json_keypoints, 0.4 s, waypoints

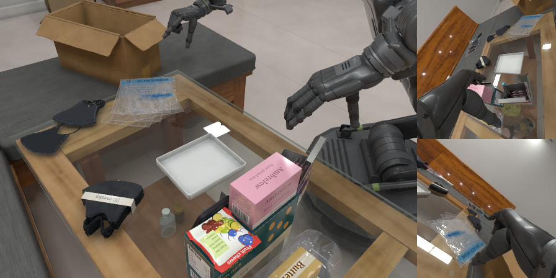R 777 -78 157, 35 45 -82, 50 65 57, 71, tips 15 -12 123, 15 105 124, 6 44 75, -10 40 66, -22 39 60. L 352 479 279, 0 0 -100, -100 0 0, 96, tips 15 12 123, 21 -106 124, 4 -106 125, -13 -107 122, -28 -104 102. Camera 476 1017 664, 13 -75 -65, -99 -17 0
{"right": {"points": [735.1, -132.9, 255.7, 754.1, -107.9, 131.3, 800.0, -49.1, 183.4], "thumb": [15.2, -11.6, 123.2], "index": [15.4, 105.0, 123.9], "middle": [6.0, 43.8, 74.6], "ring": [-9.8, 40.4, 66.3], "little": [-21.7, 39.2, 60.1]}, "left": {"points": [352.0, 479.4, 398.6, 293.8, 479.1, 278.7, 409.8, 479.1, 278.4], "thumb": [15.0, 12.0, 123.1], "index": [21.1, -105.7, 124.2], "middle": [4.0, -106.2, 125.3], "ring": [-12.6, -106.9, 121.5], "little": [-28.1, -104.4, 102.2]}}

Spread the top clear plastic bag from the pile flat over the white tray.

{"right": {"points": [743.0, -121.8, 225.5, 769.0, -88.0, 108.7, 801.5, -46.1, 146.0], "thumb": [15.2, 5.5, 124.7], "index": [15.4, 85.9, 125.5], "middle": [6.0, 44.0, 74.7], "ring": [-9.8, 40.6, 66.5], "little": [-21.3, 39.8, 60.8]}, "left": {"points": [351.9, 479.2, 398.7, 293.8, 479.1, 278.8, 409.8, 479.1, 278.6]}}
